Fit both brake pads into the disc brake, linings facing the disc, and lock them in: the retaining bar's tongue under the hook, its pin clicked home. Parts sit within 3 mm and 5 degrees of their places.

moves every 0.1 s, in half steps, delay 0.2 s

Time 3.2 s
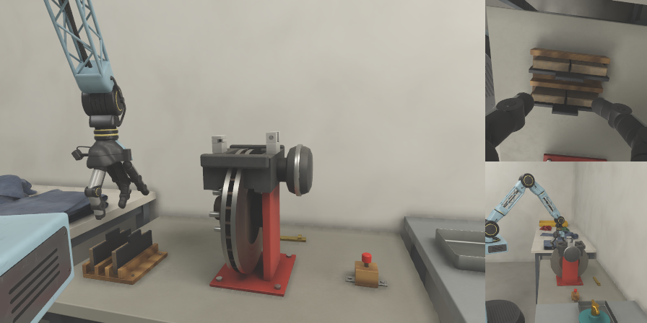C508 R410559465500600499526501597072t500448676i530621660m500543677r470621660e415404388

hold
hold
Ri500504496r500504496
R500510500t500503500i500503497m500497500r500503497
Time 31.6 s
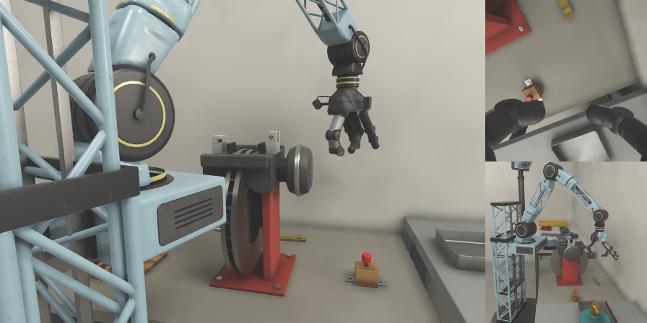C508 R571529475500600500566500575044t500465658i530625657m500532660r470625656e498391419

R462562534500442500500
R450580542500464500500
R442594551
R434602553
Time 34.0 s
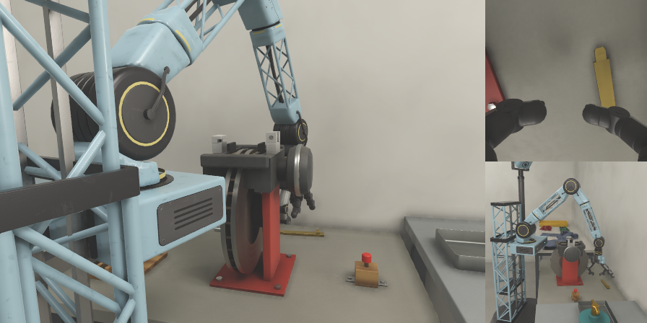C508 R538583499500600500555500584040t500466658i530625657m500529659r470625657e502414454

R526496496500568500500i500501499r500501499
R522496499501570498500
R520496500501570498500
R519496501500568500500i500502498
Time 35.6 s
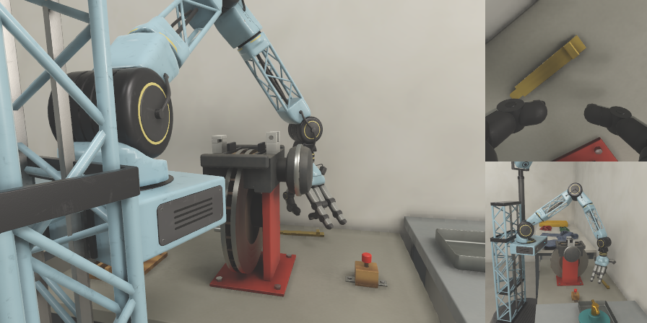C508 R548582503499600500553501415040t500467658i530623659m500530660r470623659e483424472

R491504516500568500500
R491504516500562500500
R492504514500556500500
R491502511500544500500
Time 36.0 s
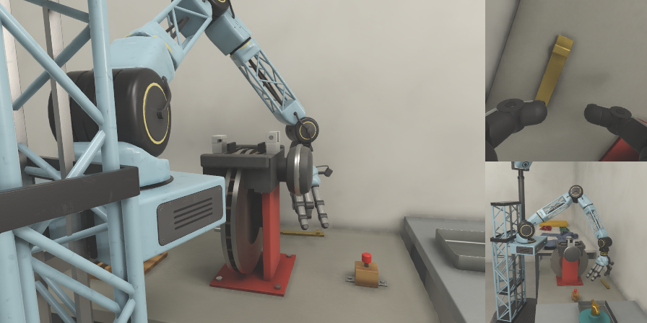C508 R547583506500600501506501400040t500467658i530623659m500530660r470623659e475428477

R492502508500530500500
R498502504500516500500
hold
R500500500
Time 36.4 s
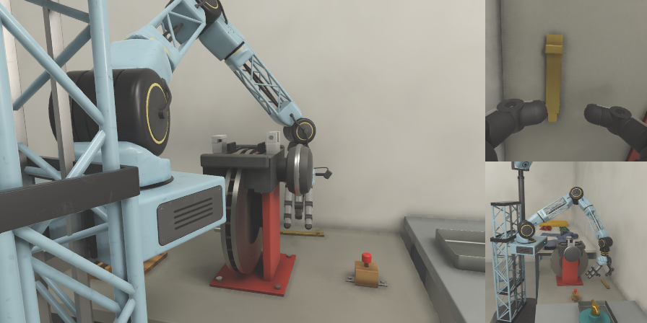C508 R545584508500600500478500403040t500467658i530623659m500530660r470623659e470431480

hold
R500502500
R505514504498498499500
R511528511
R513540514500498500500
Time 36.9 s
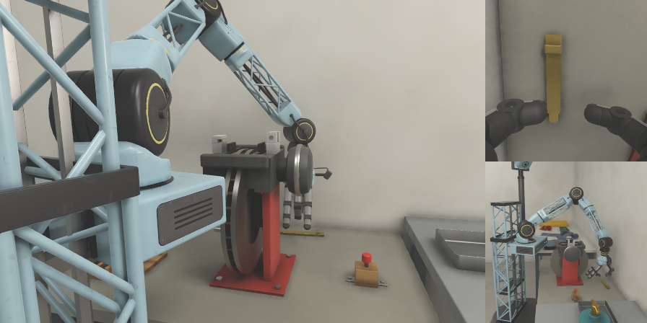C508 R545584508500600501477500403040t500467658i530623659m500530660r470623659e470432481

R513546514500498500500
R511544511
R506542507
R504534502
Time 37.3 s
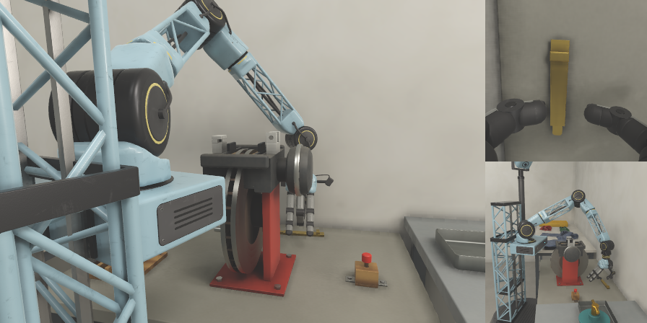C508 R547591511500600500478500402040t500467658i530623659m500530660r470623659e473438484

R503530499e504522510
R500524500
R500518500
hold
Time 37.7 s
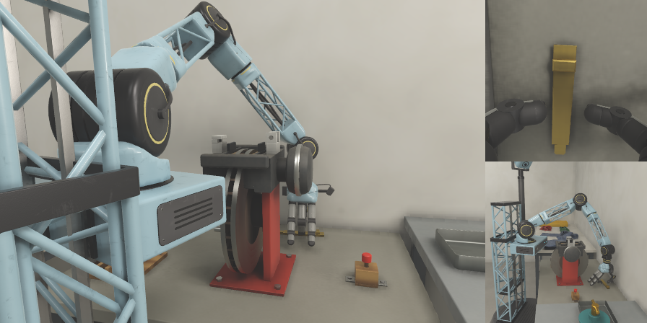C508 R548599512500600500478499402040t500467658i530623659m500530660r470623659e475444487

R501502498
hold
hold
hold
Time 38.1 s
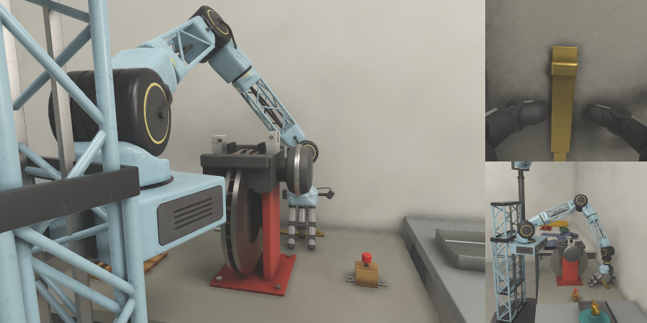C508 R548601512500600500478500402040t500467658i530623659m500530660r470623659e476446487

R500504500
R500508500
R500510500
R500512500
hold
Rt500502501i500502498m500499501r500502498
R498512499500498500500t500505501m500496501
hold
R499512497
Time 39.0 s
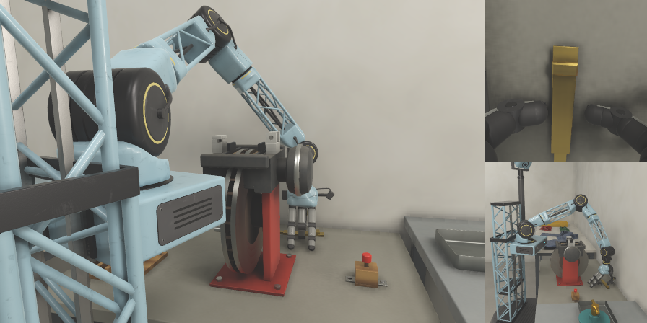C508 R548601512500600500478500402040t500468657i530623659m500530659r470623659e476446487

Rm500496501
Rt500502501
Rt500502501m500497501
R499514497t500503501m500497501
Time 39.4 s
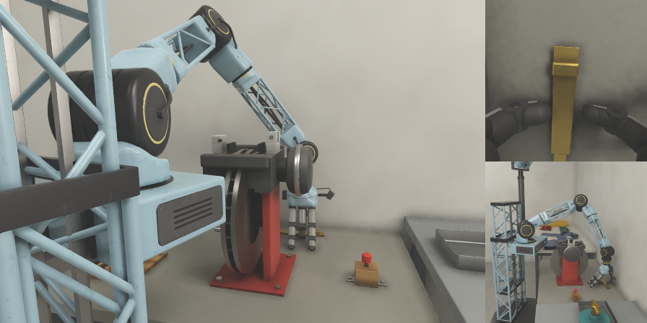C508 R548601512500600501479501402032t500471657i530622659m500526659r470623659e476446487

Rm500497501
R499512497t500503501m500497501
Rt500503501m500497501
Rt500498501m500497501
Rm500497501
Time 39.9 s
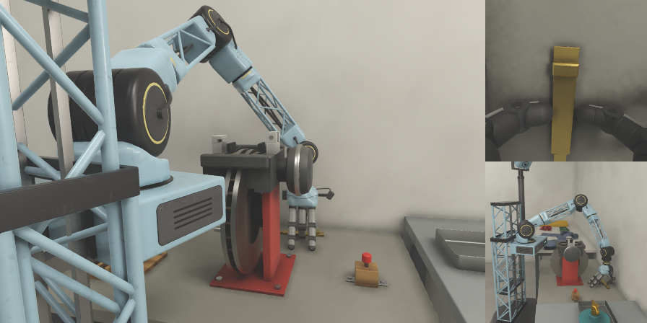C508 R549602512500600500479500402025t500473657i530622659m500522659r470623659e476446487

Rm500497501
R498514499m500497502
Rm500497502
Rt500500502m500502502
Rt500507499i500500499m500492497r500500499
Rt500513496i500497502m500482491r500497503
Rt500518493i500493506m500475485r500493506
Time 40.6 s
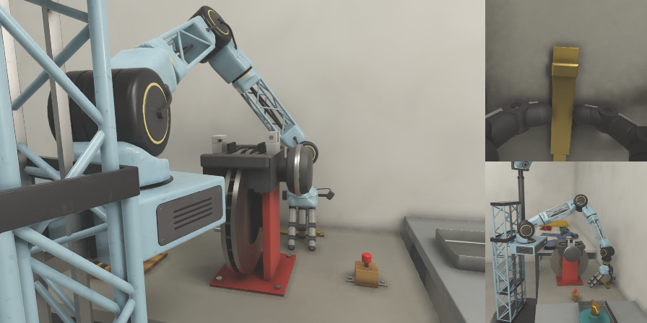C508 R548602512500600500479500402021t500473656i530622659m500517658r470622659e476446487

R498512499500500500500t500516493i500491507m500477486r500490508
Rt500518493i500490507m500475485
Ri500490508r500490508
Ri500492506m500474484
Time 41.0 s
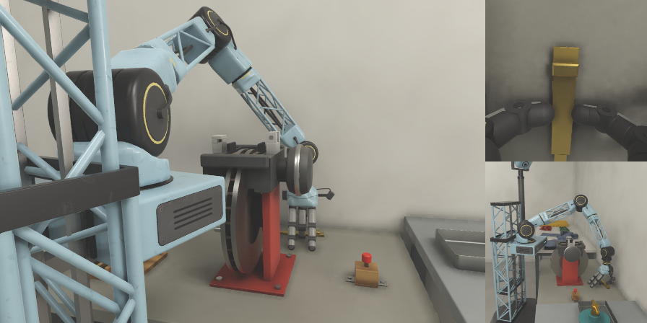C508 R548602512500600499479499402017t500475656i530620661m500516658r470621660e476447488

R500500500500500500500t500517492i500492506m500474484
R500488500503500499500r500490507
R499474502i500492506m500474483r500491506
R499456497i500492505
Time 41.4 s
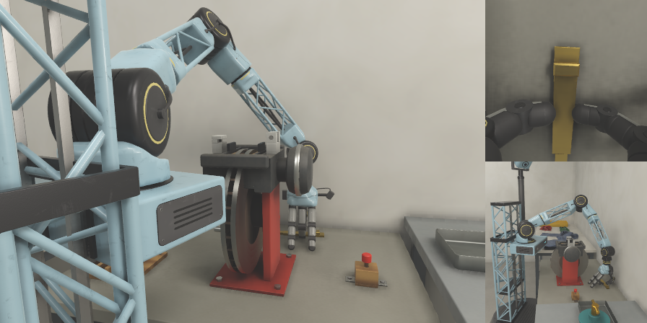C508 R548601511500600497479497402017t500477657i530616665m500517659r470617664e475447488

R498442495i500494504r500494504
R499420493502502501500i500498501r500494504
R499398491i500497502
R499382491502504501500r500498501
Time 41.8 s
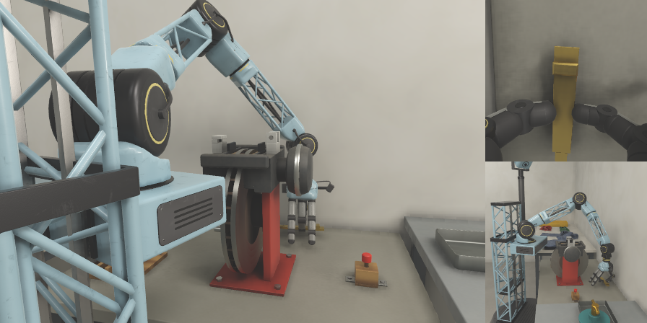C508 R548594511500600499479499402016t500477657i530606671m500516660r470607670e473441485

R499374493
R497370497500504500500
R497366497r500499500e453438456
R496364498500502500500
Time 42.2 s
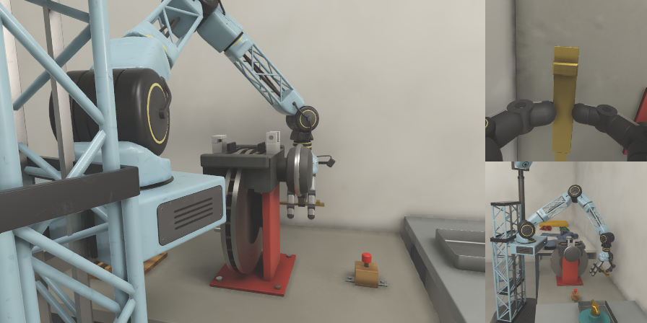C508 R548571509500600501477501403016t500477658i530604673m500516660r470603673e467426477

R496364500500504500500t500517490i500501499r500497501
R496364498r500496502
R494364498497504501500
R490366492i500498501r500496502
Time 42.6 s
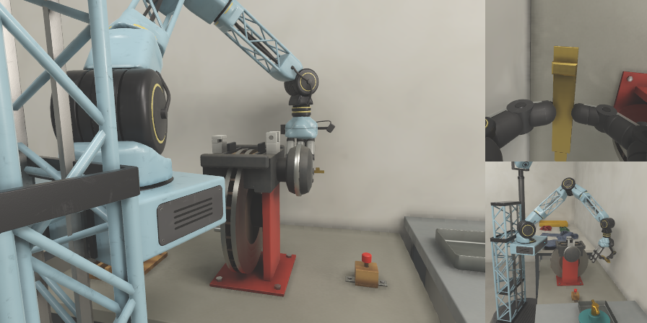C508 R547543509501600502475502403016t500477658i530603673m500516660r470601673e459412466

R485368483500502500500
R472380462500502500500i500496502
R459396444500504500500
R450428429i500497501r500498500
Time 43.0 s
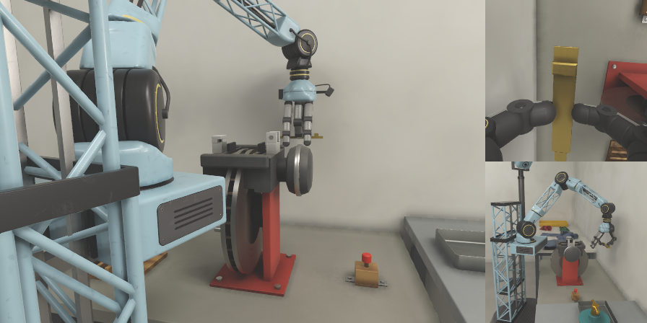C508 R545516507501600501473501404016t500477658i530603673m500516660r470597676e452401454

R443454419e463446402
R445478420i500497501
R447494425i500496501
R451502430
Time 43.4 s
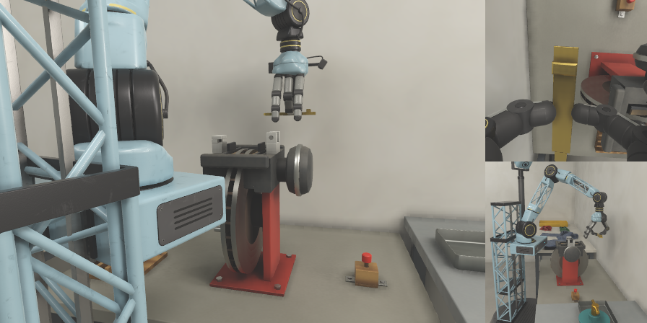C508 R535500493501600502471502404016t500477658i530599675m500516660r470595676e445388433

R461502442
R471502455
R477504467
R477502467e517484440
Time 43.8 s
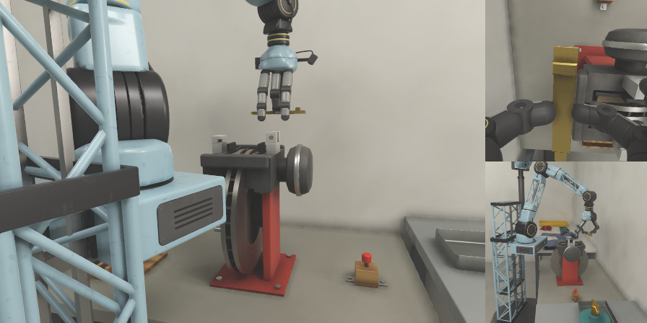C508 R526500478501600502471502404016t500477658i530595676m500516660r470595676e442380414

R477500467e531482426
R477500467e536484424
R482502475e527488442
R486502481500500500500e517494459
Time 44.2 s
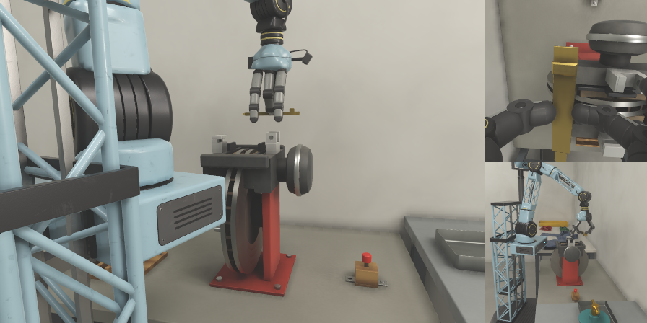C508 R521501471501600501471501404016t500477658i530595676m500516660r470595676e446377401

R489502485e506496474
R489502485
R490500483e480500496
R489500485e471502501
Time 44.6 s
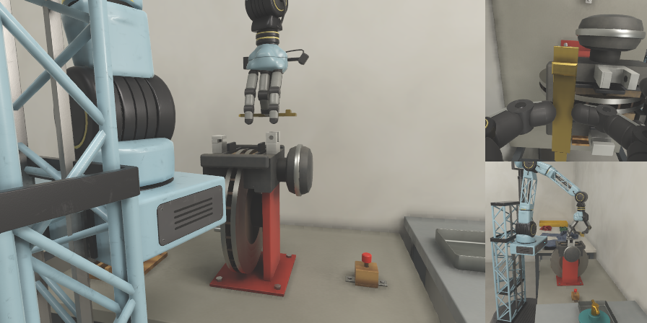C508 R518502467500600501471501404016t500477658i530595676m500516660r470595676e450375391

R490500483
R490500483
R489500485
R489500485
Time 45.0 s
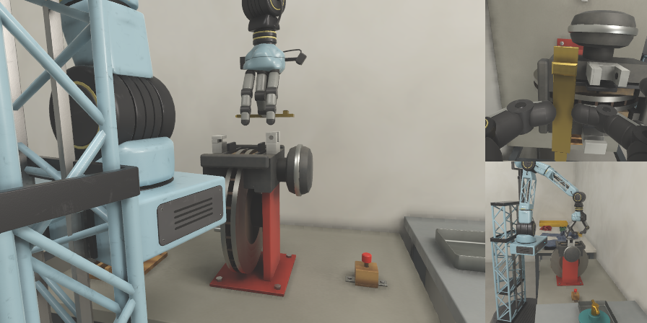C508 R516502463500600501471501404016t500477658i530595676m500516660r470595676e445375392

R491502481
R485508468e442510519
R478518449e416520534
R479522448e418524539
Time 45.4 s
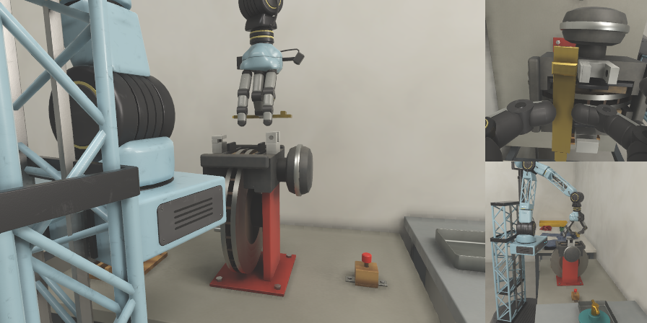C508 R514502461500600501471501404016t500477658i530595676m500516660r470595676e437376394

R484520456e438522535
R493512475e467512523
R498504490e487504510
hold
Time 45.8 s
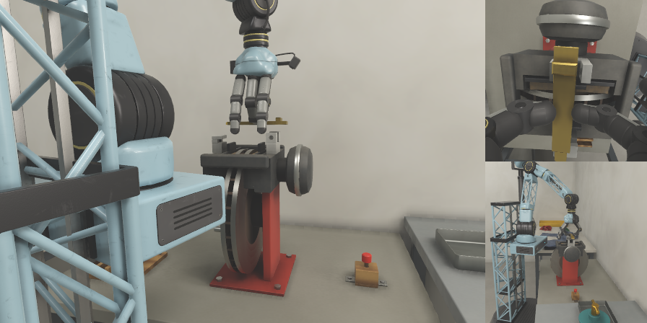C508 R510506452500600501471502404016t500477658i530595676m500516660r470595676e422380400

hold
hold
hold
hold
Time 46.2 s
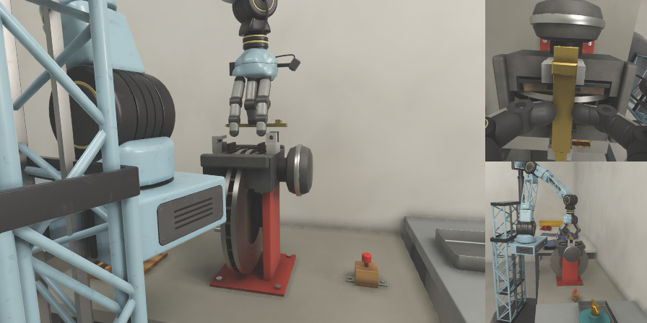C508 R509507449500600501471501404016t500477658i530595676m500516660r470595676e420381402

Rt500517489i500500501m500475484
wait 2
R502502501
R502506501502500501500
R502508501504500502500e504500506
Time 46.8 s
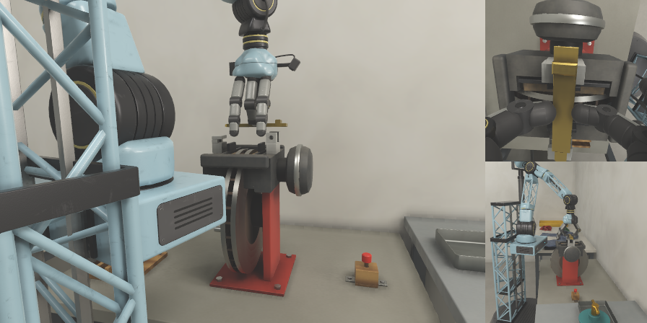C508 R509507449500600501471501404016t500477658i530595676m500516660r470595676e420381402

R500510500e501502509
R499510502502502501500e500502511
R500510500e501502509
R501510498e501502509
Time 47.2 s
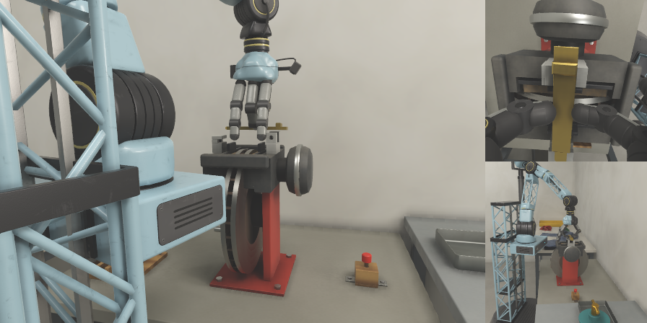C508 R509510450500600503471502404016t500477658i530595677m500516660r470595676e421380403

R500512500e501502509
R500510500
R500510500
R501510498
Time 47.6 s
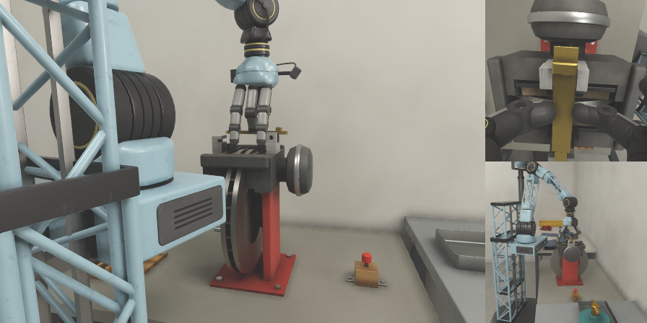C508 R510512450499600503470503405016t500477658i530595677m500516660r470595676e422381404

R501510498
R500510500
R499510502
R500510500
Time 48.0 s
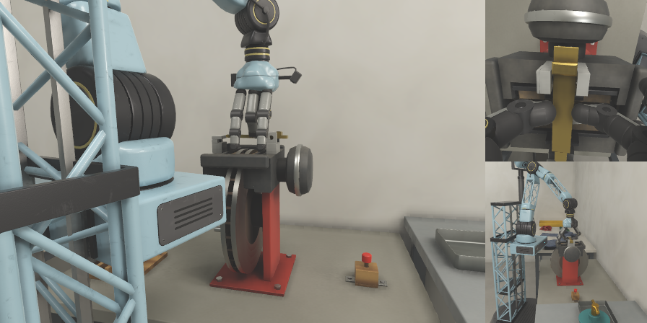C508 R510515450499600503470503405016t500477658i530595677m500516660r470595676e424380405

R496506500
R490502502
R488500503
R490500504
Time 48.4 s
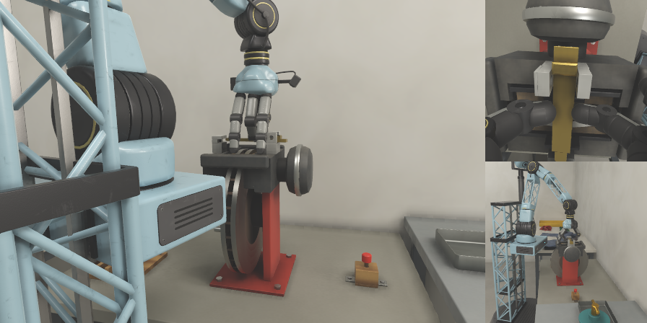C508 R509516450499600503470503405016t500477658i530595677m500516660r470595676e425380405

R490500504
R485500505
R500500500
hold
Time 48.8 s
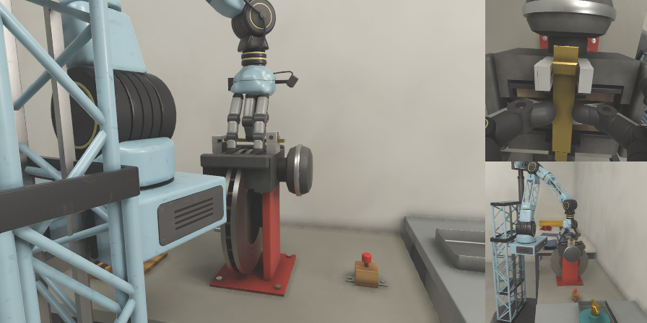C508 R508516450500600503470503405016t500477658i530595677m500516660r470595676e423381406

hold
hold
hold
hold
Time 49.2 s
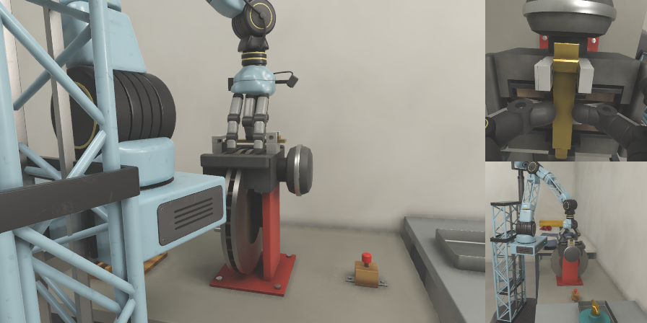C508 R508517450500600503470503405016t500477658i530595677m500516660r470595676e423381406

hold
R498498499497498501500
R496496500
R493496501
R490498502
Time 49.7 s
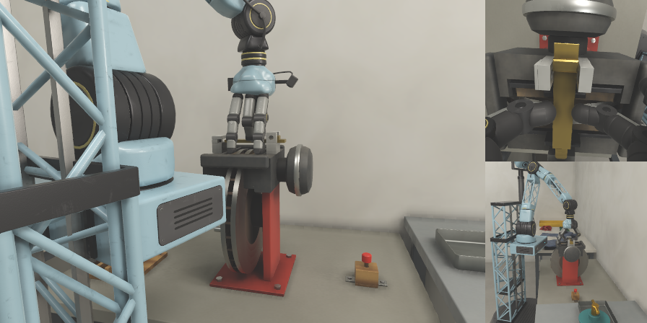C508 R508517450499600502471502404016t500477658i530595677m500516660r470595676e423381406

R488500503
R488500503
R488498503
R490498504
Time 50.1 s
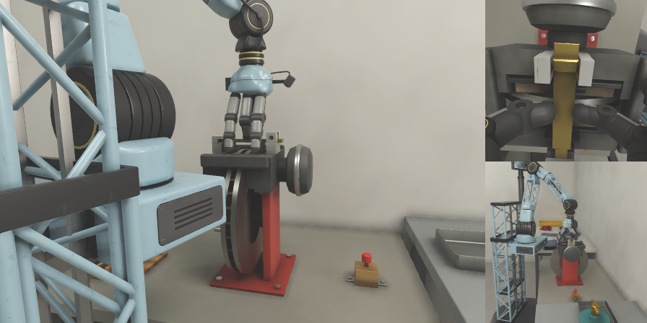C508 R506516451499600502471502404016t500477658i530595677m500516660r470595676e421381406

R490498504
R488498502
R493498501
R497500501e504498495
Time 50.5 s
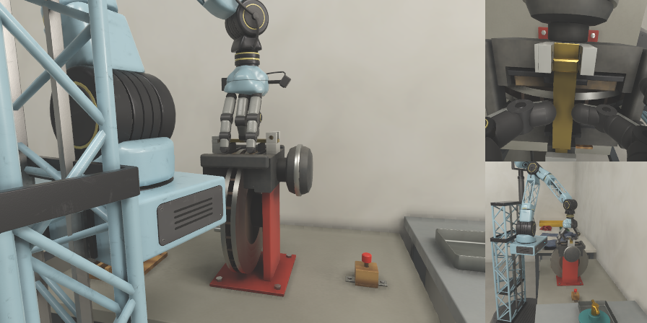C508 R504516452499600502471501404016t500477658i530595677m500516660r470595676e419382407

hold
hold
hold
R500498500e490506513
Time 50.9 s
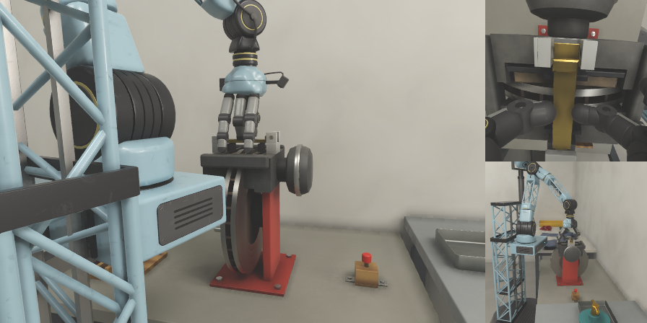C508 R503517452499600502471501404016t500477658i530595677m500516660r470595676e418382406

Re478514526
Re471520533
Re470522535
Re469524537
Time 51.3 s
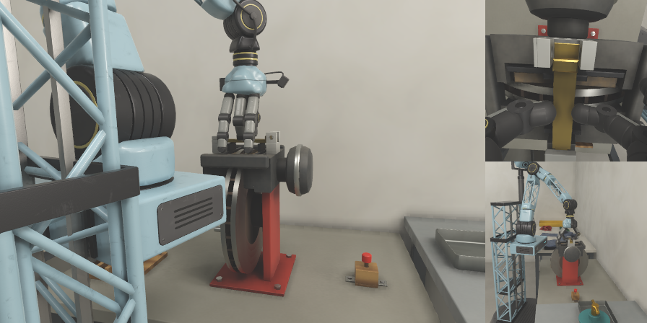C508 R503516452499600502471501404016t500477658i530595677m500516660r470595676e416383408

Re471524538
Re471526538
Rt500518488m500475485e470526540
Re470528540
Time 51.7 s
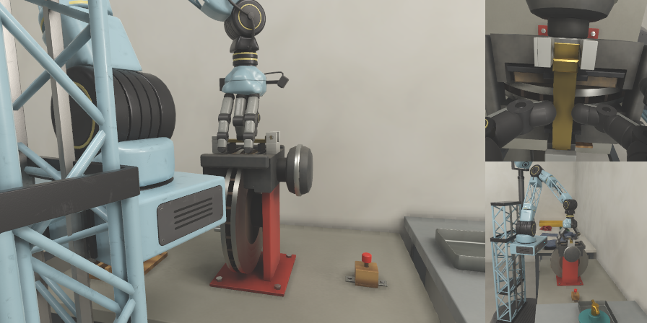C508 R503516452499600502471502404016t500477658i530595677m500516660r470595676e410388416

Re473530539
Re473532539
Rt500517490m500476485e474534541
R501500498t500508495m500488494
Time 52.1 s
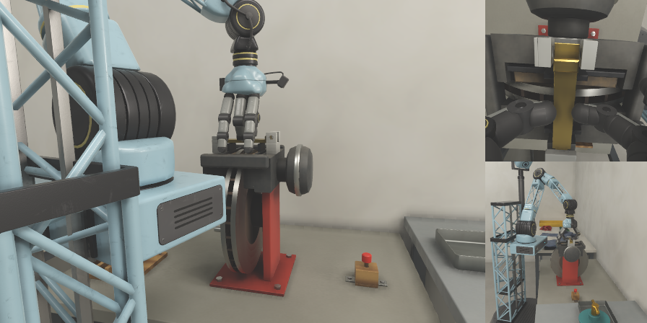C508 R503516452499600502471502404016t500477658i530595677m500516660r470595676e404393424

R501498498t500499500m500499500e492512514
Rm500501500e496506505
Rt500499500
Rt500499500m500502500
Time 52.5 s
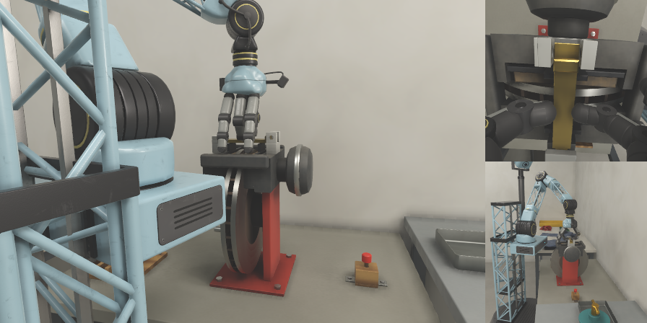C508 R503516452499600502471502404016t500477658i530595677m500516661r470595676e400398429

Rt500498500i500502499m500503500r500502499
Rt500495500i500510495m500507500r500510495
Rt500492500i500517491m500510500r500519489
R500484500t500491500i500517490m500511499r500518490
